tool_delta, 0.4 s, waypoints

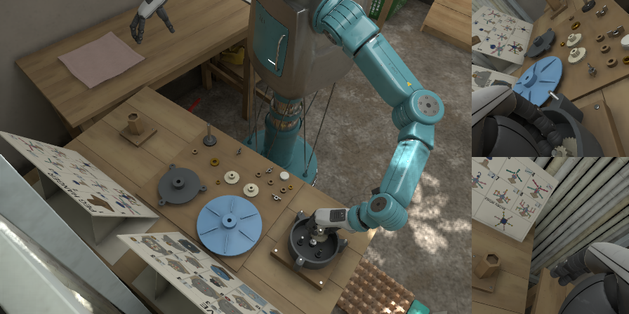R -260 662 973, 0 100 0, -88 0 -47, 96, tips 15 -12 123, 21 106 124, 4 106 125. L 250 890 388, -3 100 1, 98 3 -22, 17, tips 16 -30 124, 21 -64 125, 4 -61 125. Camera 973, 1 81 58, 100 -1 0

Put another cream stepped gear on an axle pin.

R500500500500500500500 L500497401500500500512t500505500i500495500m500492500
